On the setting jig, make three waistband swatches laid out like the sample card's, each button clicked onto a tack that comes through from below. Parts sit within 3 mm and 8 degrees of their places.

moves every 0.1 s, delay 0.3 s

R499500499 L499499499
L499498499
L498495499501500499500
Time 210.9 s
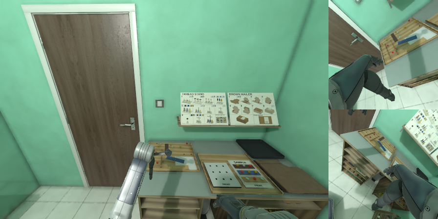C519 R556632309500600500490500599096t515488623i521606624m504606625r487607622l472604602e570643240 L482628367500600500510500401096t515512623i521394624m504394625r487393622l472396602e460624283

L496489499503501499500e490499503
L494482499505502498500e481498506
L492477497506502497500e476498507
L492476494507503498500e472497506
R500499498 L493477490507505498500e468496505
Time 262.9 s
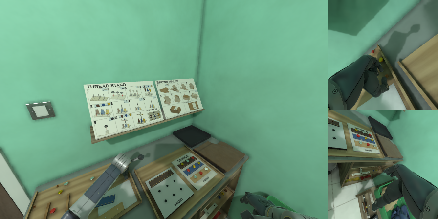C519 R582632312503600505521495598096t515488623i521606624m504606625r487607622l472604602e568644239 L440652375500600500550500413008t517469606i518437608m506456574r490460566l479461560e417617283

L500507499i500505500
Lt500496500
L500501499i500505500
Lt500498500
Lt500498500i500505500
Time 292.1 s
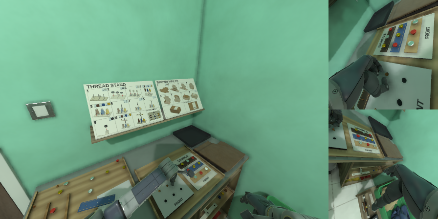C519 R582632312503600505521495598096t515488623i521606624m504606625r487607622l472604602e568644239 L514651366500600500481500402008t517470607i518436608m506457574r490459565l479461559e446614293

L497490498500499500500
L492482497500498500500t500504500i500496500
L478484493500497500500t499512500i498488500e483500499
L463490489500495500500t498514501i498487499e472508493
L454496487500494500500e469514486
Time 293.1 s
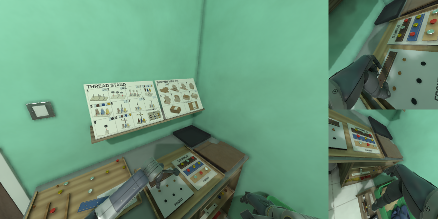C519 R582632312503600505520495598096t515488623i521606624m504606625r487607622l472604602e568644239 L494645361500600501491501400029t515484608i516423607m506457574r490459565l479461559e432618288

L451500486500494501500
L451500486499494500500e481510475
L452500486499494500500e482508474
L452500485500494501500e485508473
L451499485500494501500
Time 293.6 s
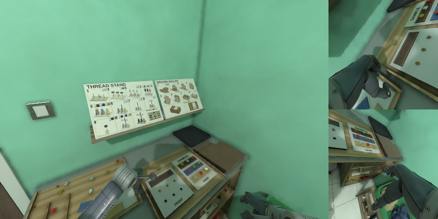C519 R582632312503600505521495598096t515488623i521606624m504606625r487607622l472604602e568644239 L464645353500600501503501400029t516484607i516422607m506457574r490459565l479461559e419627274

L451499486500494500500
L452500486500495500500
L452501486500495500500
L455504487500494500500e495504479
L460508488499494500500
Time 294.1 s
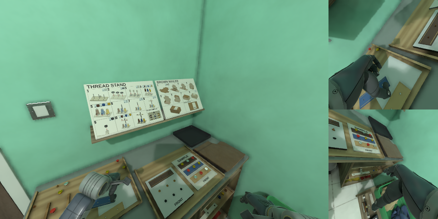C519 R582632313503600505521495598096t515488623i521606624m504606625r487607622l472604602e568644240 L437645345500600501514501401029t516484607i516422607m506457574r490459565l479461559e412632258

L472513491499495501500
L486516495500496501500
L495510498
L499502499500499500500
hold
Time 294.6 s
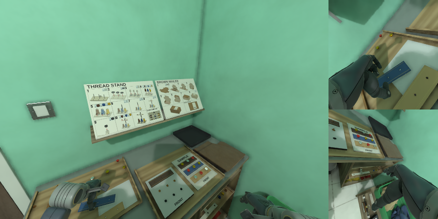C519 R582632313503600505521494598096t515488623i521606624m504606625r487607622l472604602e568644240 L417650340500600500524500403029t516484607i516422607m506457574r490459565l479461559e411635247

hold
hold
hold
L501500499
hold
L501499499
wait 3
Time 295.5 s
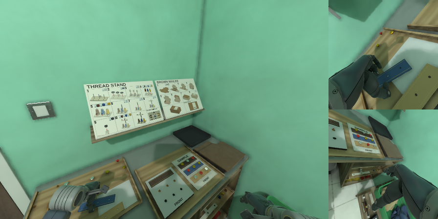C519 R582632313503600505521494598096t515488623i521606624m504606625r487607622l472604602e568644240 L416652339500600500526500403029t516484607i516422607m506457574r490459565l479461559e412636245

L500506500
L500511500
L500512499
L500510499t500496499i500504500
L500507499t500495499i500505500
L500503500t500495500
L500501499i500505500
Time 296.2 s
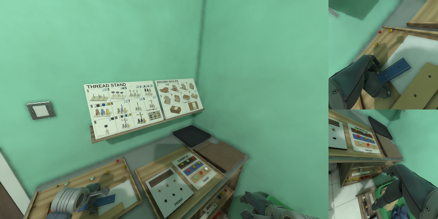C519 R582632313503600505521495598096t515488623i521606624m504606625r487607622l472604602e568644240 L416655340500600500526500403029t516484607i516422607m506457574r490459565l479461559e414637244

L500501499t500498500
Lt500501500i500502500
hold
Lt500498499i500503499m500500497r500500498l500499498
Lr500500497
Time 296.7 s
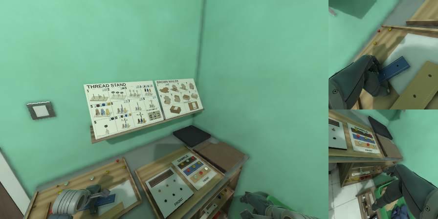C519 R582632313503600505521494598096t515488623i521606624m504606625r487607622l472604602e568644240 L416657340500600500526500403021t516479606i517428607m506457574r490459565l479461559e415638243

Lt500496499i500504499m500500497l501500497
Lm500500497r500500497l500500498
L500499499t501495499i501506499m500500497r500500497l500500498
L500490499m500500497l500500498
L502480499t500494499i501507499m500500497r500500497l501499498
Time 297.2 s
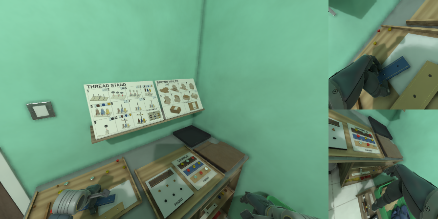C519 R582632313503600505521494598096t515488623i521606624m504606625r487607622l472604602e568644240 L416657340500600500526500403021t516479606i517428607m506456571r490459563l479460557e415638243

L514474502500498500500e489491516
L529473506500496500500t500493498i501507498m500500497r500499497l500499498e491489524
L541480509500495500500e498491529
L547488510500495500500e504492531
L550494510500495500500m500499498r499499499l500499498e509493531
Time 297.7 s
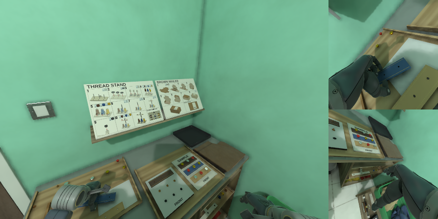C519 R582632313503600505521495598096t515488623i521606624m504606625r487607622l472604602e568644240 L417652340500600500526500404021t517479607i517429608m506456567r490459559l479460554e412636247

L550498510500495500500e513492532
L550499511500495500500e516491532
L550499511500496500500e519490532
L550499510501496500500e523489532
L550499510501495500500e526488531
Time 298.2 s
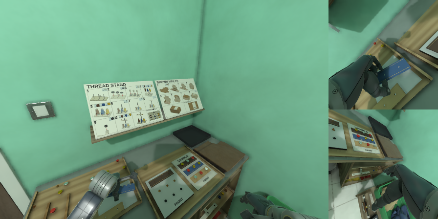C519 R582632313503600505521495598096t515488623i521606624m504606625r487607622l472604602e568644240 L444644346500600500536500407021t516479607i517429608m506456563r490458557l478458551e415631264

L550499510500495499500e530486530
L550499511500495499500e533485527
L550500511500496500500e536483525
L549500510501496500500e538482522
L547500509501495499500
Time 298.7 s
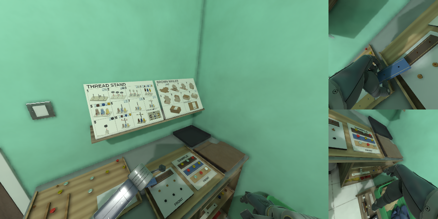C519 R582632312503600505521494598096t515488623i521606624m504606625r487607622l472604602e568644239 L472644352500600500545500411022t516479607i517429608m506455563r490458556l478458551e429624282

L543502508500495499500
L530508506500496500500
L517513503501497500500
L506509501
hold
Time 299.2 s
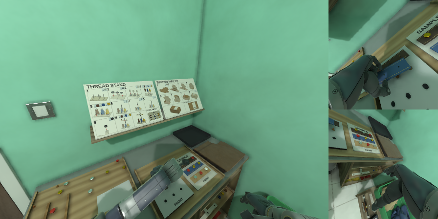C519 R582632312503600505521495598096t515488623i521606624m504606625r487607622l472604602e568644239 L499645358500600500553500415022t516479607i517429608m506455563r490458556l478458551e450615293

hold
hold
hold
hold
hold
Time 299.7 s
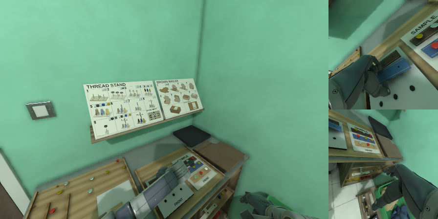C519 R582632312503600505521495598096t515488623i521606624m504606625r487607622l472604602e568644239 L504649359500600500555500417022t516479607i517429608m506455563r490458556l478458551e455614293

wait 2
L498502497503498495500
L497506496505497492500
L497507497503498494500
L499507498501499498500
L499507499
L500507499t500495499i501506498r500499499
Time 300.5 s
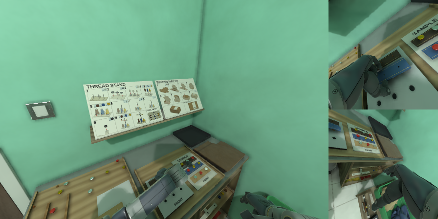C519 R582632312503600505521495598096t515488623i521606624m504606625r487607622l472604602e568644239 L503650359506600504557500418022t516479607i517429608m506455563r490458556l478458551e452617291

L499504499t500498499i500502499r500499500
L499502499t500501500i500499500r500501500
L499501499t500502500i500498500r500501500
Lt498504500i499496500
Lt499505500i499494500m500501504r500501504l500501503
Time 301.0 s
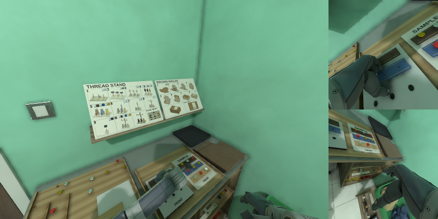C519 R582632312503600505521495598096t515488623i521606624m504606625r487607622l472604602e568644239 L503654358508600505558500419022t516479607i517429608m506455563r490457556l478458551e452619289

Lt500503500m500502507
L499497499m500501508r500501507l501502506
L497489499m500500506
L492480499500502500500t501496500i501503500m500499505r500500505l501501505
L477479500500503500500t501488500i501511500r500500503e480499502
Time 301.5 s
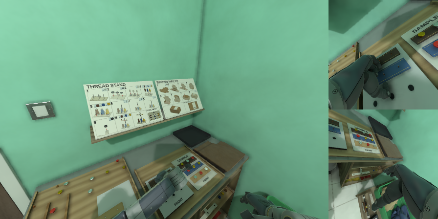C519 R582632312503600505521495598096t515488623i521606624m504606625r487607622l472604602e568644239 L503654358508600505558500419029t516484607i516422608m506457568r490459560l478459554e452619289

L461483500500504501500i501512500e469504497
L450490500500504501500t501491500i501510500e464509490
L446496499500504501500e464511485
L446499499500504501500e466511482
L447500500499504501500t499506499i500503499e469510481
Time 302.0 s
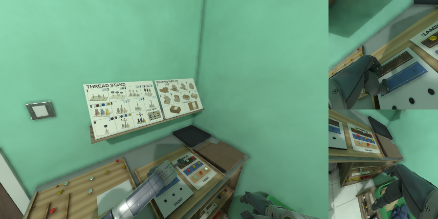C519 R582632312503600505521495598096t515488623i521606624m504606625r487607622l472604602e568644239 L491645359507600505554500416014t517473607i517433608m506456574r490460566l479461559e444619289

L446500500499504501500t500502499i500501499e471508480
L446499500500504501500i500501499e473507479
L446499499500504501500t501496499i501503499m500500499r500500499l500500499e475506480
L446500499500504501500t500499500i500500501m500501500r500501500l500500501e477504481
L447500500500504501500t500498500i500502500m500500499r500500499l500500499
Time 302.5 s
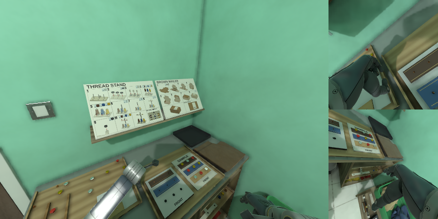C519 R582632312503600505521495598096t515488623i521606624m504606625r487607622l472604602e568644239 L464645359506600503548500412012t517474606i518437608m506456574r490460566l479461559e425625279

L447499500500504501500i499498501m500500501r500500501l500500501
L446499500499504501500
L446500500499504501500
L447500500500504501500e482495488
L447499499500504501500e482493490
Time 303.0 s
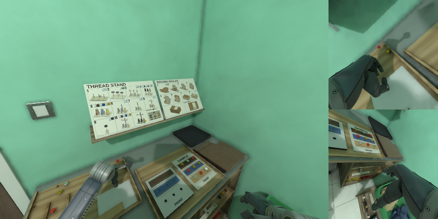C519 R582632312503600505521494598096t515488623i521606624m504606625r487607622l472604602e568644239 L431645359504600502540501408008t517470606i518437608m506457574r490460566l478461559e413627268

L446499499500504501500e484492492
L447499500500504500500e484490494
L447499500500504501500e484488497
L447499500500504501500e485487499
L447499500500504501500e486485501
